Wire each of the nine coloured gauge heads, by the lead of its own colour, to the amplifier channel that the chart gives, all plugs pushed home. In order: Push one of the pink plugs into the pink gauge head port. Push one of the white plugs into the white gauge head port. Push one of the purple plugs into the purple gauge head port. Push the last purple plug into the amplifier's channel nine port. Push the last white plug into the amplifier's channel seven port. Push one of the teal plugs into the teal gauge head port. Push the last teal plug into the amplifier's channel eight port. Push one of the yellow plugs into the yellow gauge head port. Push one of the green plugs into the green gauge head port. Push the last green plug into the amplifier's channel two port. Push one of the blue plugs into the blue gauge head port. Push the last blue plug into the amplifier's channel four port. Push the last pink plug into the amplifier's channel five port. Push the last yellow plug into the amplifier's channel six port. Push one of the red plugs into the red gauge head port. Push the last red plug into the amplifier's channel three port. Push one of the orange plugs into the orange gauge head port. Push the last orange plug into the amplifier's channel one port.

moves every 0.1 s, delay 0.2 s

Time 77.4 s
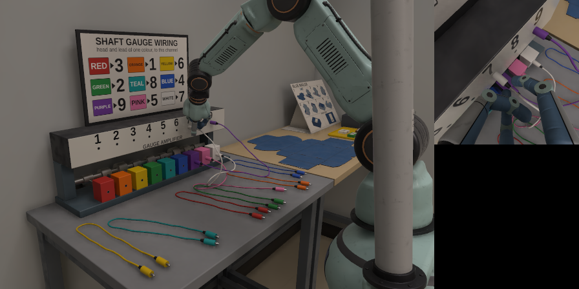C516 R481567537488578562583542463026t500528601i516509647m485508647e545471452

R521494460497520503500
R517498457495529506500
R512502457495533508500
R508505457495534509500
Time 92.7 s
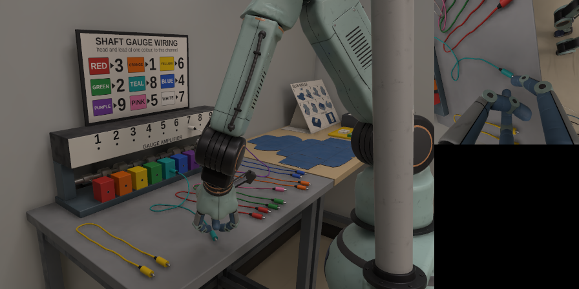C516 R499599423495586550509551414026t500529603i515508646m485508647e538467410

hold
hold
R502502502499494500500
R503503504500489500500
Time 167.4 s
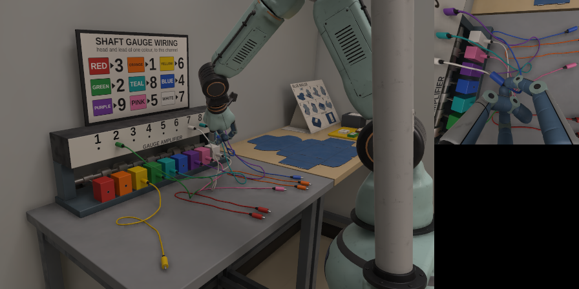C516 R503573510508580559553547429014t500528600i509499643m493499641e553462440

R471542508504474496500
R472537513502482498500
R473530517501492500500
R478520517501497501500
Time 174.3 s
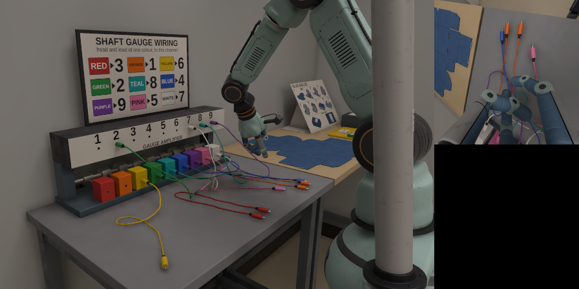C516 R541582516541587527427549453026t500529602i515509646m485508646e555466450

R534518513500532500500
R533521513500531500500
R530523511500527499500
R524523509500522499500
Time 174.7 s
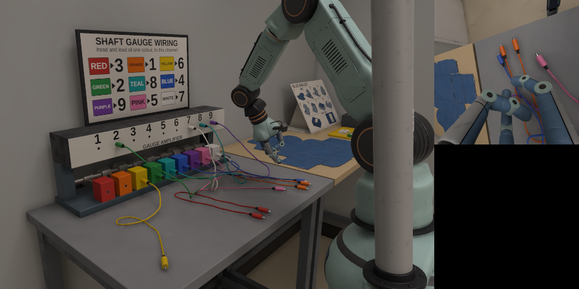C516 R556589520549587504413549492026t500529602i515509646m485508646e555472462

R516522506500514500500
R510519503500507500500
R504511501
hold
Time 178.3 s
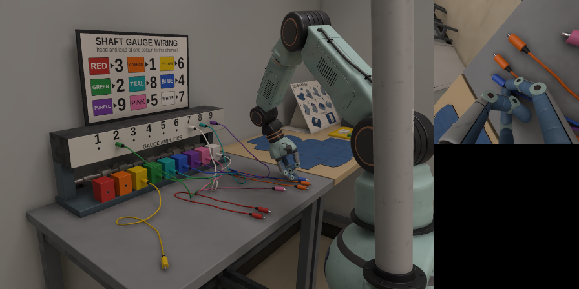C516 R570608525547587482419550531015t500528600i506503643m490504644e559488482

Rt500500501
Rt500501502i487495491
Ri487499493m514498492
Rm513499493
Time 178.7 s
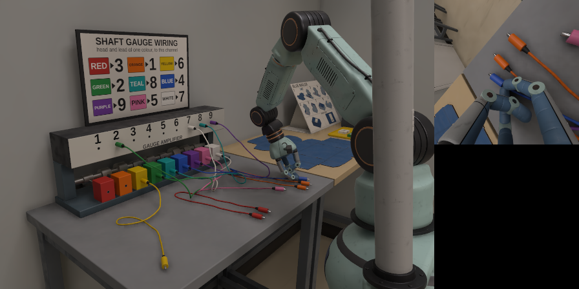C516 R570608525547587482419550531013t500528601i506498641m490501643e559488482

Rt500499498i488500493
hold
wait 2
R499490500
R496479500500499500500
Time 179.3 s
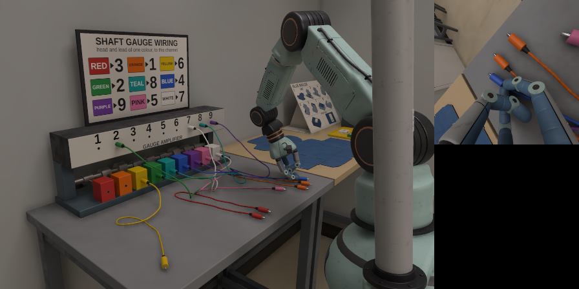C516 R570608525547587482419550531013t500527600i506498641m490501643e559488482

R492468499500494500500
R487461498500487500500
R479456494500480500500
R472455490500474500500
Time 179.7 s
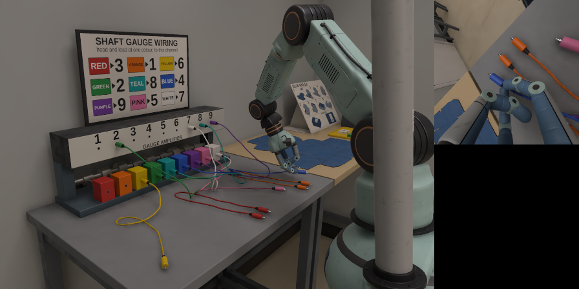C516 R569600525547587484418550528013t500527600i506498641m490501643e559483478

R467458487500470499500
R465464485500469499500
R462469483499469500500
R461473481499469500500
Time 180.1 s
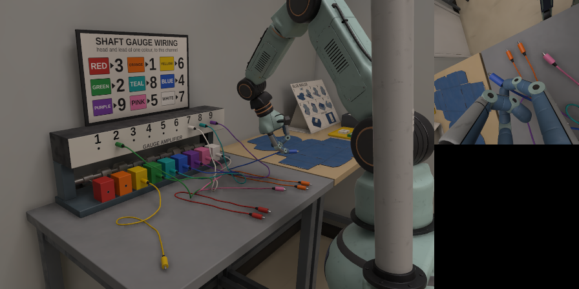C516 R557581522550587503413550496013t500527600i506498641m490501643e558470461

R461477480500468500500
R461481480500468500500
R460484480499467499500
R460486480498468498500
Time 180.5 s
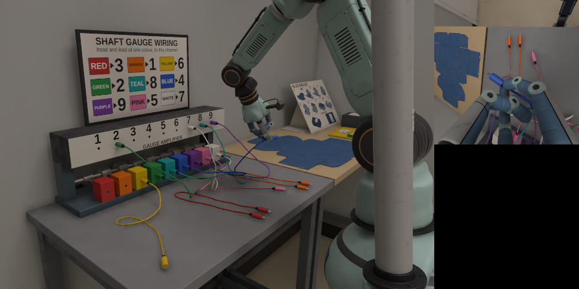C516 R543570515544587523423550461013t500527600i506498641m490500643e559462446

R459488480497467497500
R460490480496468495500
R459492482496468493500
R459494482497468492500
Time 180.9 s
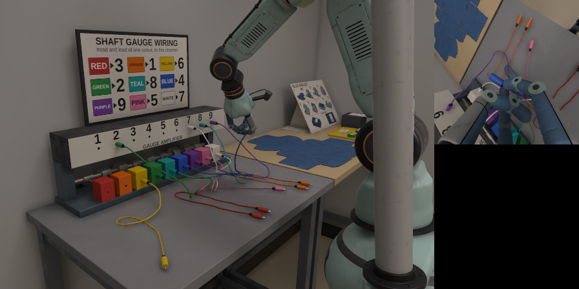C516 R522562505529586542457551425013t500527600i506498641m490500643e562458437

R458497483498468490500
R458498484499469489500
R458500486501469488500
R456502487502469489500
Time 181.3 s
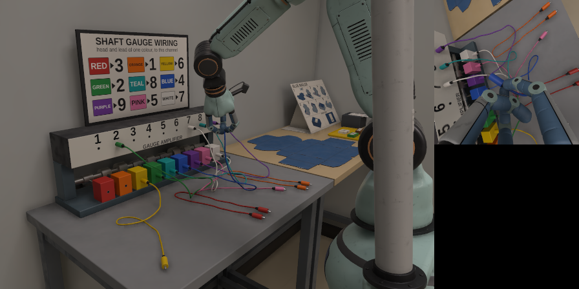C516 R507560498519585549498550413013t500527600i506498641m490500643e558459434

R455505490503469490500
R455507494504469490500
R454509501505469492500
R453511508505471494500
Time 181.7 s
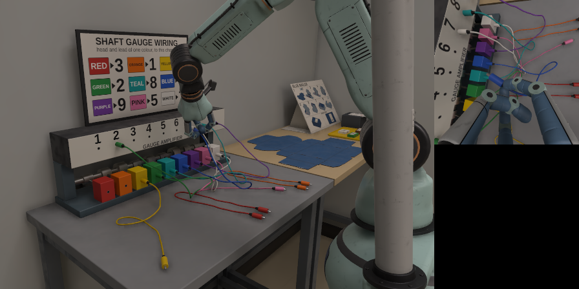C516 R485560492507581558551547428013t500527600i506498641m490501643e550462433

R457512515504479496500
R463511520502487499500
R473508519
R481506516
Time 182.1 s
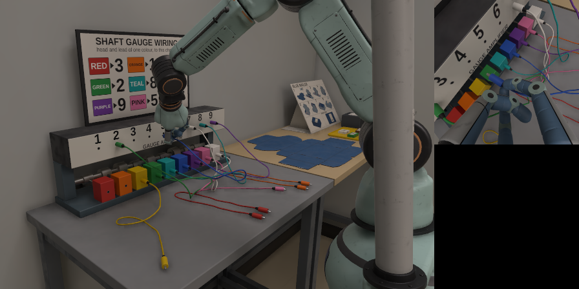C516 R465565494492577563579544458013t500527600i506498641m490501643e540468435

R490503510501500501500
hold
hold
hold
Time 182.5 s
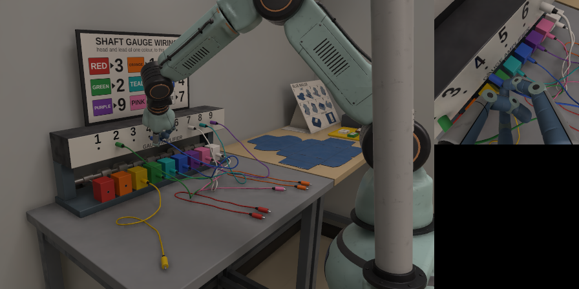C516 R456567500489577563581544462013t500527600i506498641m490501643e533474438

hold
R499500501498503498500
R499499502496506496500
R499500502495507495500
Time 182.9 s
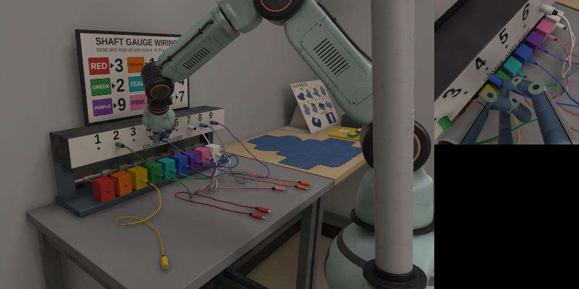C516 R455567501488576564581544462013t500527600i506498641m490501643e534474438

R498500502495507495500
R497500503497504496500
R497500503
R497500503
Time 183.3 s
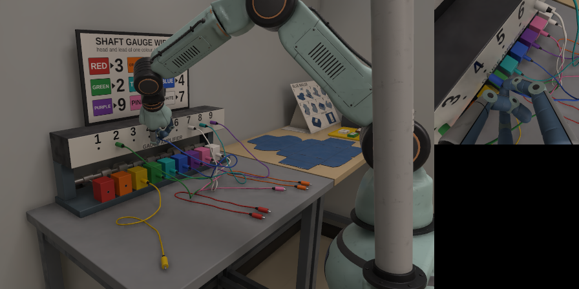C516 R455567501499581559580536452013t500527600i506498641m490501643e530478440

R496499503
hold
hold
hold
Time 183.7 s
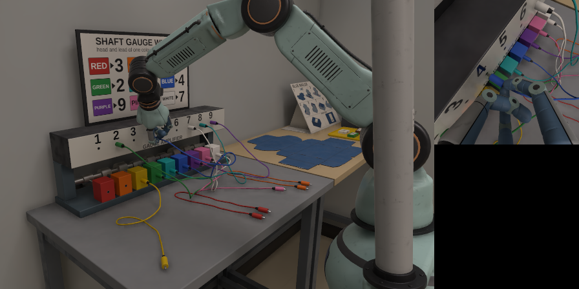C516 R454567503501581559580534451013t500527600i506499641m490501643e528480441

hold
hold
R497498502
R494497504
R492497506
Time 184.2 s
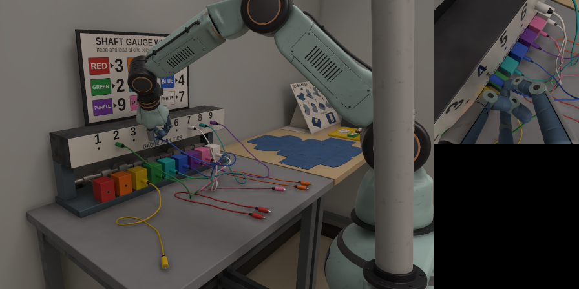C516 R454567503501581559580534451013t500527600i506500641m490502644e528480441

R491499507
R491500507t500501501m512492492
R492501507t500501502i486492491
R492501506i485491490m510488492
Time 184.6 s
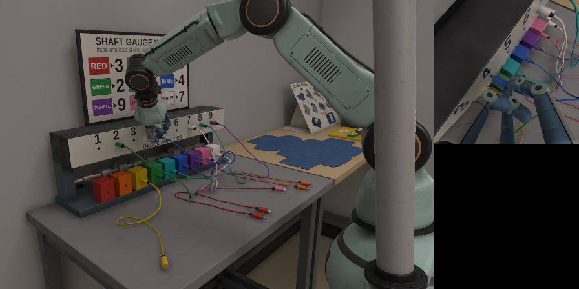C516 R452566504502581559580534451015t500527600i507504642m491507644e527481441

R494502504i486492491m511489492
R497504501t500500498
R501504499
R501503500
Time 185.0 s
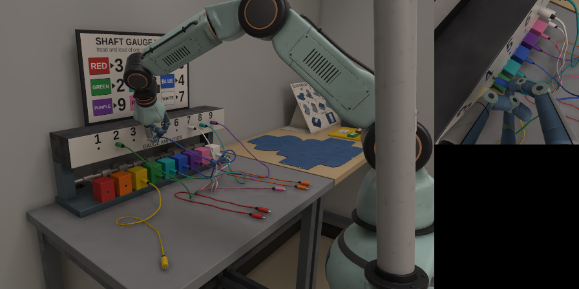C516 R452565504502581558580534450019t500528602i508507643m492511644e526482442

hold
R498501501
hold
hold
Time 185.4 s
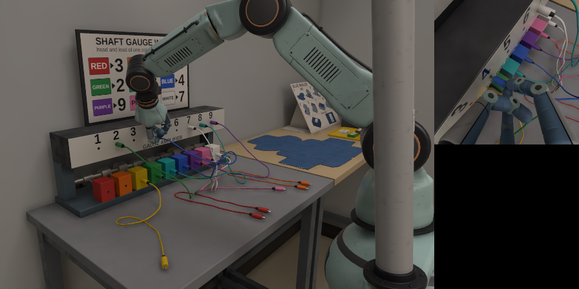C516 R453566504502581559580534451016t500528600i507503643m492507644e527481441

R502500497
R507501493
R507503494499500499500
R504504497497500497500i487499493
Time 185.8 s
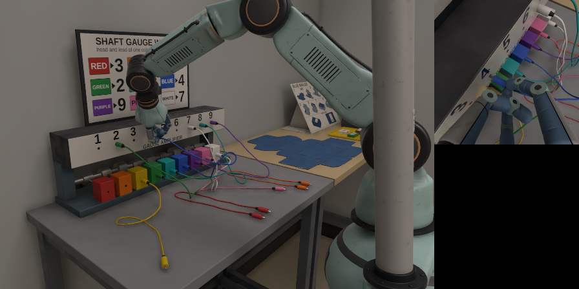C516 R453566503501581559580534451014t500528600i507501642m491505643e528480441

R500503500t500499499m512497493
R497501502
R496500503i488500493
R496500503t500500501
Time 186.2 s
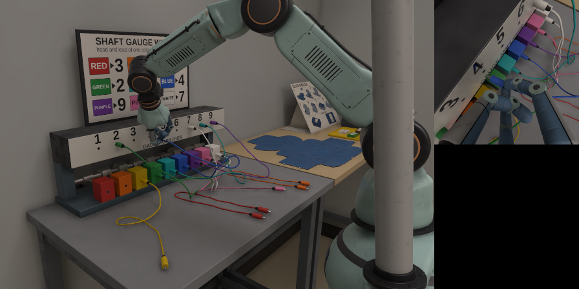C516 R455568502503582557581531450013t500528600i506499641m491503643e528480441

hold
hold
hold
hold
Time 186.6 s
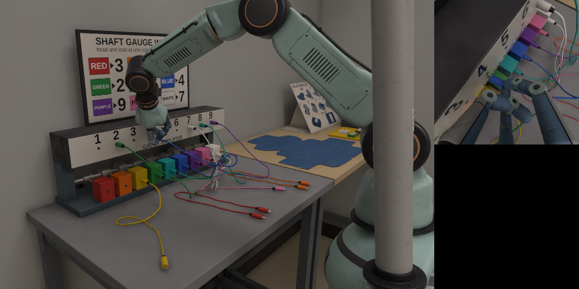C516 R453568503503582557581531450013t500528600i506499641m491503643e527481441

R502500499
R504500497
R504500497500502500500
R503500498499503499500
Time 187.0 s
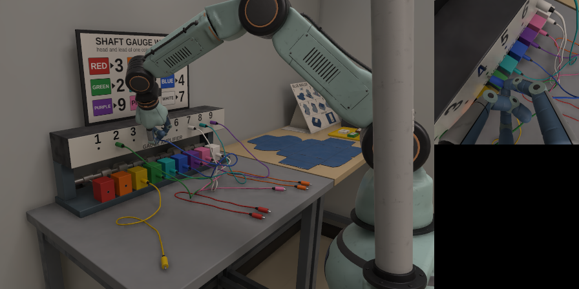C516 R454568503503582557581531450013t500527600i506499641m491503643e527481441

R500501501499503499500
R498501503
R497500503
R497499503
